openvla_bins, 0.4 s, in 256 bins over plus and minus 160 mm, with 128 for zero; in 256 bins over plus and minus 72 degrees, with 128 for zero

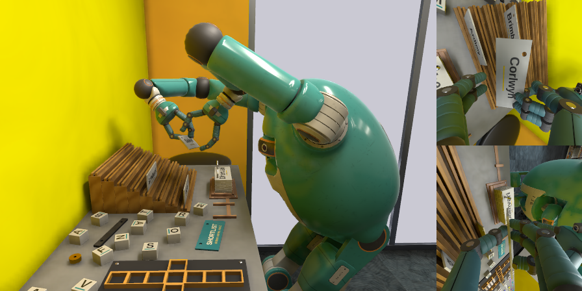R -107 -33 1086, 68 73 -8, 71 -69 -17, 0, tips 0 -9 145, 12 7 146, -12 7 146. L -82 -27 1040, -65 74 18, -74 -67 8, 76, tips 0 47 145, 12 -46 147, -12 -46 147. Base. Camera 414, -1 -97 -24

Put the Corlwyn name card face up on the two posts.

128 128 128 128 128 128 0 128 128 128 128 128 128 128 128 128 122 135 129 127 128 133 154 128 128 128 128 128 128 128 128 128 128 128 128
